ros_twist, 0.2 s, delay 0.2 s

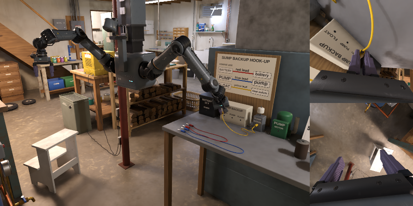R 581 -264 358, 5 4 -100, 69 -72 0, 94. L -151 694 118, -60 -12 -79, 52 -81 -27, 13. Base. Camera 1191 1329 653, -70 -65 -31, -68 73 -1

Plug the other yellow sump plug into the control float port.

right_twist: {linear: {x: 0.000, y: 0.000, z: 0.000}, angular: {x: 0.00, y: 0.00, z: 0.00}}
right_gripper: {position: 0.094}
left_twist: {linear: {x: -0.031, y: 0.051, z: -0.001}, angular: {x: 0.09, y: 0.15, z: -0.69}}
left_gripper: {position: 0.000}
cmd_vel: {linear: {x: 0.000, y: 0.000}, angular: {z: 0.00}}
